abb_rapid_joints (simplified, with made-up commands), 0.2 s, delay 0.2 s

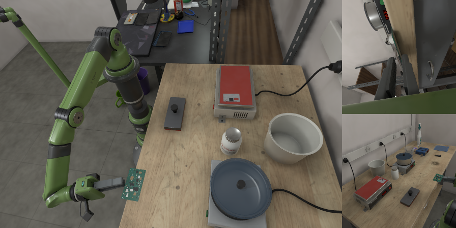R joints 53 98 31 14 144 -100, 431 -224 4, 42 91 -1, -1 -1 -100, 14. Camera 713 -138 616, -54 25 -80, 57 81 -12
MoveAbsJ [52.9,98.2,31.3,14.1,144.0,-99.9], v10, fine, tool0;
g_MoveTo 14.0;

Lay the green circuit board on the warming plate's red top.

MoveAbsJ [50.9,97.0,34.9,18.1,140.0,-98.6], v80, fine, tool0;
